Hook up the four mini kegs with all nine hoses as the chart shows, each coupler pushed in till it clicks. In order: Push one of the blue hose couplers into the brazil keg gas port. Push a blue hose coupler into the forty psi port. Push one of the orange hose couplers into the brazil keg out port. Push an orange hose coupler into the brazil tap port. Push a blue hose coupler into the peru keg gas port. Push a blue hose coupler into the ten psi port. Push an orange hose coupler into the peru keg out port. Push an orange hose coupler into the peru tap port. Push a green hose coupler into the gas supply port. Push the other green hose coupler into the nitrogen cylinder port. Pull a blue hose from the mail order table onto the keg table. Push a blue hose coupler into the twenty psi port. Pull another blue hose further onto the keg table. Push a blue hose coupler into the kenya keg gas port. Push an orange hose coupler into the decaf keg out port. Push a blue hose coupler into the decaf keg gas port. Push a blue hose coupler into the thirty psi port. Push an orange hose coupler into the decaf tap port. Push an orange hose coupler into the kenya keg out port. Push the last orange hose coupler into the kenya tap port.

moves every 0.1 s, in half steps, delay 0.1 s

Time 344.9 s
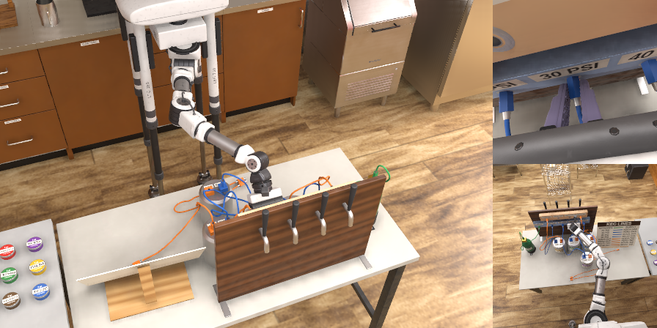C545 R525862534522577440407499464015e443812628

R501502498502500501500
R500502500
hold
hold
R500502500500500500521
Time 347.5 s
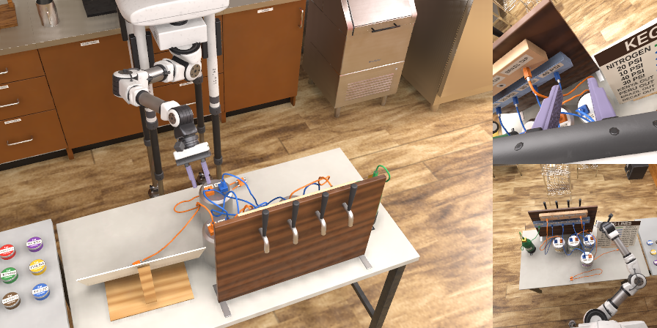C545 R460819541529572437405529489036e387796648

R368532467505526489500
R371546470507530490500
R378564476508532492500
R386582485512532495500
R400600493515532498500
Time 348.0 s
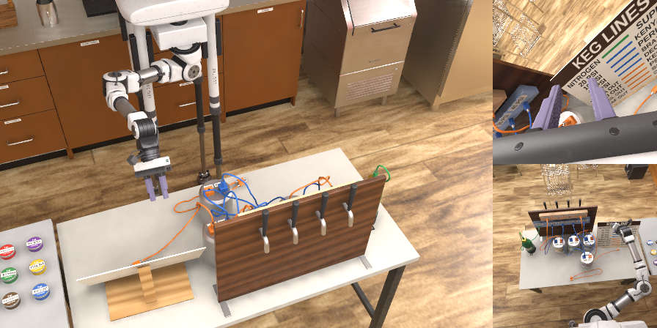C545 R427831534519573435408537514036e378804654

R417614500518534501500
R436624507519534505500
R454632514520534510500
R470636519522532512500
R481638524521532514500
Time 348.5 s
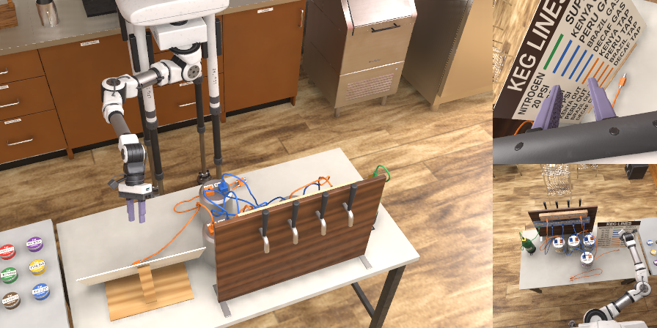C545 R409862536498584445416529547036e378811651

R484638527519532516500
R487636525519532516500
R485634525519532516500
R487626525516530517500
R490606522510524515500
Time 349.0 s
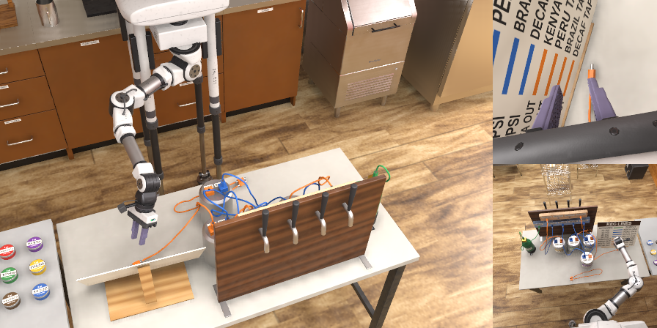C545 R405894541476589462429510570036e385821644

R493578517507518512500
R495542509504510507500
hold
R500500500
hold
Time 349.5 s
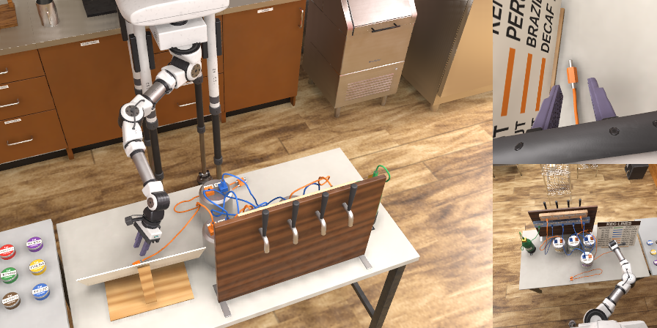C545 R403912545463589472439500579036e392829640

R501504498499502502500
R500520494493506510500
R499538489486508519500
R497548487483508522500
R492546483484508520500
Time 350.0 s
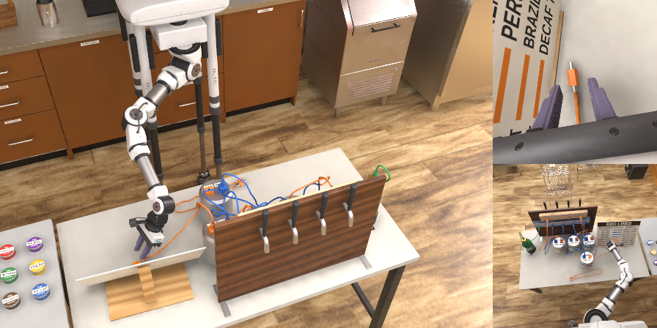C545 R403917543454583468443500582036e396831638

R486542484490506514500
R481536486
R486522492
R495508496499500502500
R500500500
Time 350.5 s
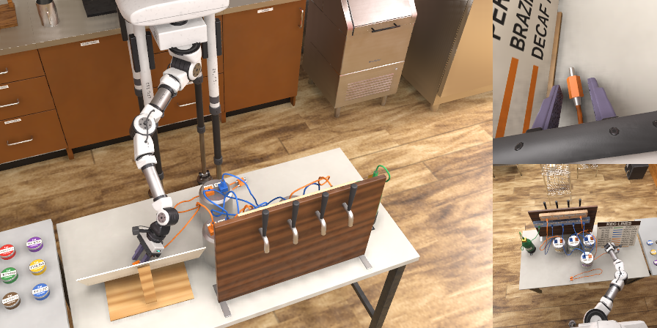C545 R400926540446577465446500584036e403839636

hold
R500500500500500500464
hold
hold
hold
hold
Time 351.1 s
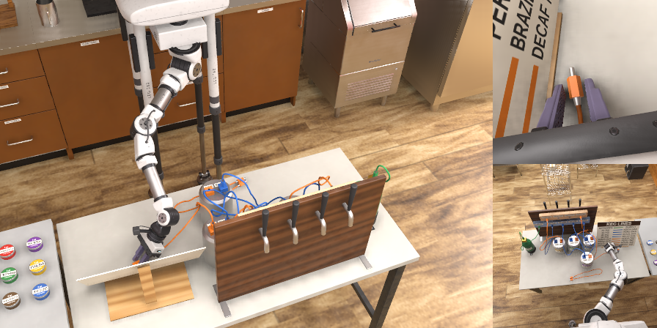C545 R400926540446577465446500584018e403839636

hold
hold
hold
hold
R502460501499500498500
R504420499499498496500
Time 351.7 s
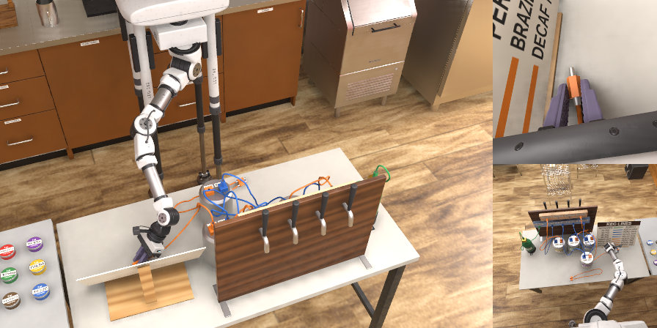C545 R400925540446577465446500584017e403839636

R507386496497498487500
R516376496498496477500
R521368493496494470500
R524366494496494468500e454424531
R526366495497494466500
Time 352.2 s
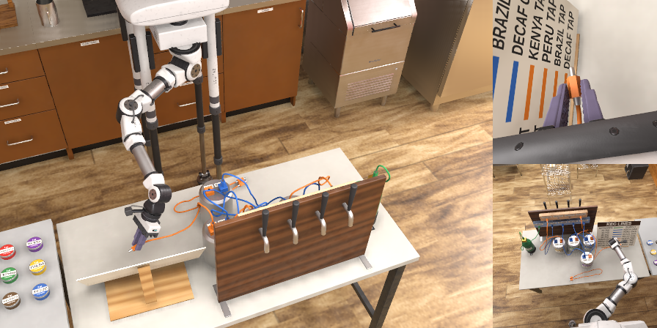C545 R404892539464585461444514582017e390819641

R529366493495492465500
R529368493495490467500
R533368495494490469500
R542370497492486471500
R551372497491482473500
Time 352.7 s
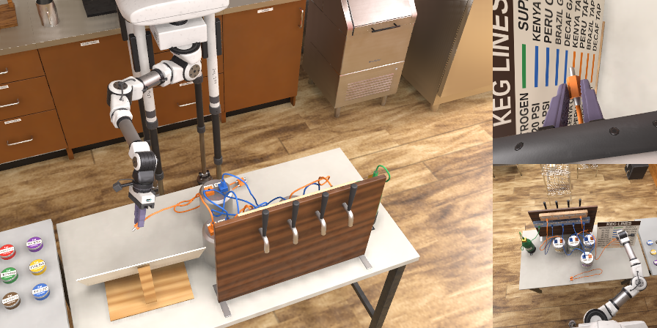C545 R411860538489589455444532576017e384808647

R560376500488478476500
R570378503485476479500
R579384505481472484500
R588390506478470488500
R597398508473468492500
